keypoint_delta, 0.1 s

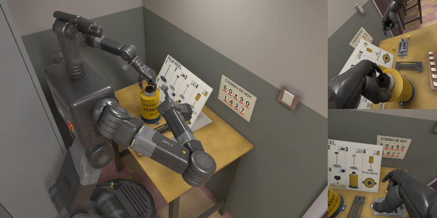R 77 884 932, -17 87 46, 94 1 33, 44, tips 15 7 125, 15 87 126, 7 43 74, -10 40 66, -21 39 59. L -88 875 1129, 0 100 -1, -95 0 30, 39, tips 15 -10 124, 15 -84 125, 6 -44 74, -10 -40 66, -21 -40 58. Base. Camera 1097, 0 67 74, 100 0 0

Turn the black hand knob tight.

R501500500494501498503501501t500500500i500500500m500500500r500500499l500500500 L501500501502500477498500521t500500500i499500500m500500499r500500500l500500501 B500500500
